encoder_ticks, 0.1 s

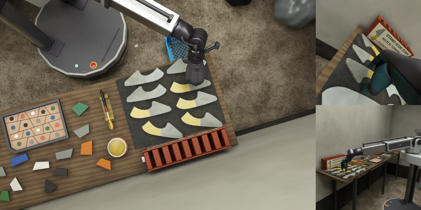R joints 0 79 226 -35 -65 69, 803 -82 860, -5 -1 -100, 52 -85 -2, 27, tips 15 16 122, 15 79 123, 7 36 86, -9 32 78, -18 32 70. Torso joints 698. Base. Camera 764 -366 2144, -4 8 -100, 90 44 0
2043,2946,226,1649,1308,2838,27,15,16,122,15,79,123,7,36,86,-9,32,78,-18,32,70,698,0,0,2048

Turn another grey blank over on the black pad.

2030,2943,275,1620,1250,2863,27,15,16,122,15,79,123,7,37,86,-9,32,77,-18,32,71,698,0,0,2048
